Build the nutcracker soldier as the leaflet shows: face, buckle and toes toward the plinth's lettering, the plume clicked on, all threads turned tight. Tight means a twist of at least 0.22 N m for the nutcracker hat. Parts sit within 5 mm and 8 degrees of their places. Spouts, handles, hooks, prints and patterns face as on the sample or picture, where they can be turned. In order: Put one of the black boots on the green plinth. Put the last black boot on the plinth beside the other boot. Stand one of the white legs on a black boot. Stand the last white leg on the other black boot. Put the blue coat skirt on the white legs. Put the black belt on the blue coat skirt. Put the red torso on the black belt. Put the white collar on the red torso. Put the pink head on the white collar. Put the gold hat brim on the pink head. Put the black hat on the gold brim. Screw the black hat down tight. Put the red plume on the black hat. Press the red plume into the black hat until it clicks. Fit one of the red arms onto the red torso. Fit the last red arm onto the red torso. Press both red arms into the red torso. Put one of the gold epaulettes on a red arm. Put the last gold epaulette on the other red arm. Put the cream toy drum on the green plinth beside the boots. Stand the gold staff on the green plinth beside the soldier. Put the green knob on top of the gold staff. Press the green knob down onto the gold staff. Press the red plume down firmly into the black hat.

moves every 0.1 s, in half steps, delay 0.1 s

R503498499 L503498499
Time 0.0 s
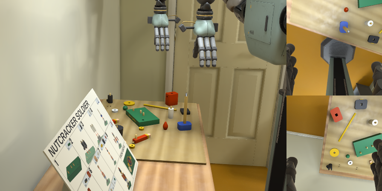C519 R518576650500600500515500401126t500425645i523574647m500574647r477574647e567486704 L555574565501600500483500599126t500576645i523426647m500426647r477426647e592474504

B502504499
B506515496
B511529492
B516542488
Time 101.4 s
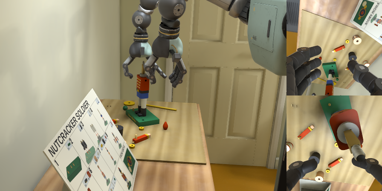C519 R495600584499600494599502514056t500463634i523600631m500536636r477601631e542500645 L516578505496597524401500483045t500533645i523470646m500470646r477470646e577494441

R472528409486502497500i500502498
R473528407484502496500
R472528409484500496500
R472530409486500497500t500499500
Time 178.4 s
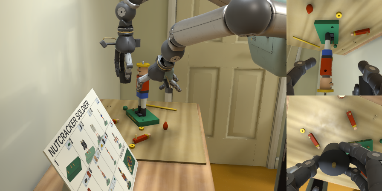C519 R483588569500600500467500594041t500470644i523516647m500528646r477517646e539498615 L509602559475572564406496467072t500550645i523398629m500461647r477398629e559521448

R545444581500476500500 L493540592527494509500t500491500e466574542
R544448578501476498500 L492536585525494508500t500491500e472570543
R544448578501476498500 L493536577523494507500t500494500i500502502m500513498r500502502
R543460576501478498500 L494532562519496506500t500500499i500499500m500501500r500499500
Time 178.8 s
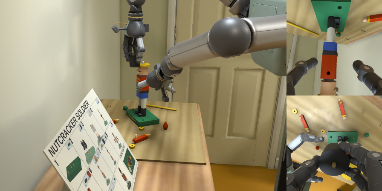C519 R492577586499600500450500587041t500470644i523516647m500528646r477517646e546487633 L506610578468558575407498462060t500541645i523398629m500464647r477398629e552536456

R538470567501480498500 L495520545514498503500t500498500
R529486551500484500500 L497512529510498502500
R518500531500490500500 L500506515
R511506515
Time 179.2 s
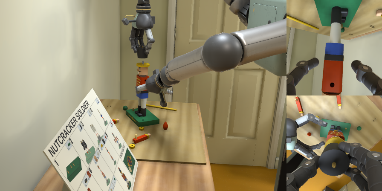C519 R499572599500600499439500579041t500470644i523516647m500528646r477517646e554482647 L505614587466550579408500460056t500539645i523398630m500465647r477398630e550547462

R505508504 Lt500499500
R503504499503500499500
L503498499
R503498497
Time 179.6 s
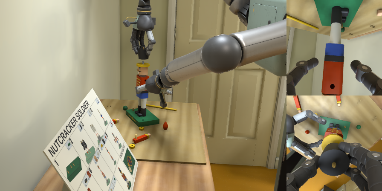C519 R499573600500600500438500578041t500470644i523516647m500528646r477517646e555483649 L505614588466550579408500460056t500538645i523399630m500465647r477399630e550547463

hold
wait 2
R501498498
R501498496
hold
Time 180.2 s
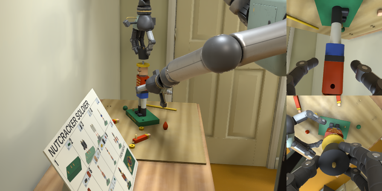C519 R499573600500600501438500578041t500470644i523516647m500528646r477517646e555483648 L505614588466550579408500460056t500538645i523399630m500465647r477399630e550547463

hold
hold
L499504508
L495512517t500498500m500502500
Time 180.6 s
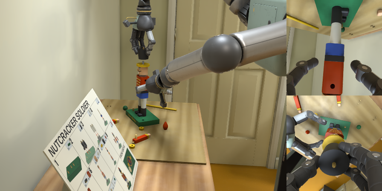C519 R499573600500600501438500578041t500470644i523516647m500528646r477517646e555483648 L505614588466550579408500460056t500538645i523399630m500465647r477399630e550547463

L491518527500498500500i500499499m500503500r500499499
L488520530t500492499i500501500m500512498r500501500
L490520530t500498500i500499499m500501500r500499499
L491516527t500494499i500499499m500508498r500499499
